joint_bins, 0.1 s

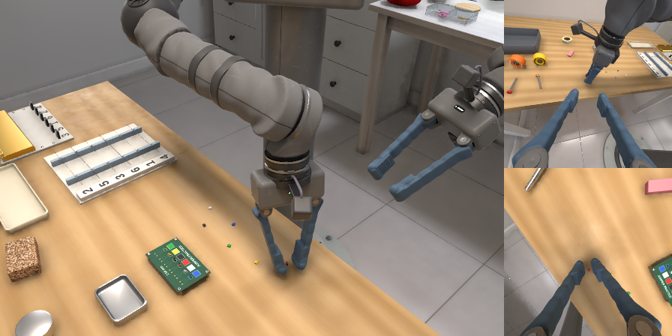R joints 68 -2 -81 58 -146 92 2, 612 90 19, 15 9 -99, 50 -87 0, 15. L joints 30 70 -45 116 102 -39 161, 523 226 138, 47 -67 -58, -82 -58 0, 40. Camera 1092 142 568, -78 -18 -61, -22 98 -1

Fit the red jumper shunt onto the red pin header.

129 128 125 128 131 126 130 31 128 128 128 128 128 128 128 82
